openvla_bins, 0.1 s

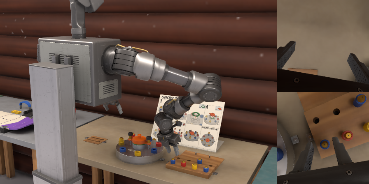R 179 310 1719, 28 80 52, 76 15 -64, 40. L -158 118 2137, 29 77 57, 79 14 -60, 110. Base. Camera 788, -1 -97 -23

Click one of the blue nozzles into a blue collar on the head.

129 129 128 128 128 128 93 128 128 128 128 128 128 255 128 128 128
